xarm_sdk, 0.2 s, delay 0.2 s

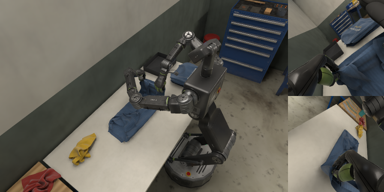R 342 -9 156, 0 -20 -98, 4 98 -20, 0, tips 16 42 123, 21 57 126, 4 57 125, -12 52 122, -28 54 110. L 551 -18 159, 0 -19 -98, 0 98 -19, 0, tips 16 -42 123, 21 -57 125, 4 -57 125, -12 -52 122, -28 -54 109. Base. Camera -262 954 1294, 44 -53 -73, -80 -59 -6
right.set_servo_cartesian([342.4, -8.5, 155.6, -168.7, 0.5, 177.8])
right.set_gripper_position(2)
right.move_thumb(15.6, 41.6, 123.2)
right.move_index(20.8, 57.2, 125.5)
right.move_middle(3.6, 56.6, 124.9)
right.move_ring(-12.4, 52.2, 121.6)
right.move_little(-27.8, 53.7, 109.5)
left.set_servo_cartesian([550.9, -18.3, 158.7, -169.1, 0.2, 180.0])
left.set_gripper_position(2)
left.move_thumb(16.0, -41.7, 122.8)
left.move_index(21.2, -56.8, 125.1)
left.move_middle(4.5, -56.9, 124.9)
left.move_ring(-12.3, -51.9, 121.9)
left.move_little(-27.8, -53.8, 108.9)
base.move(0.0, 0.0, 0.0)

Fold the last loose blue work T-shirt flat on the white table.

right.set_servo_cartesian([342.6, 25.8, 187.8, -165.9, 0.4, 177.9])
right.set_gripper_position(0)
right.move_thumb(16.8, 51.4, 119.8)
right.move_index(20.2, 49.8, 123.1)
right.move_middle(3.9, 53.1, 123.4)
right.move_ring(-12.4, 51.4, 121.5)
right.move_little(-27.8, 52.7, 109.5)
left.set_servo_cartesian([553.2, 15.2, 191.3, -166.3, 0.2, 179.9])
left.set_gripper_position(0)
left.move_thumb(16.8, -50.8, 119.6)
left.move_index(20.6, -49.0, 122.2)
left.move_middle(3.8, -53.6, 123.6)
left.move_ring(-12.3, -51.8, 121.9)
left.move_little(-27.7, -54.7, 108.9)
base.move(0.1, -0.1, 0.0)
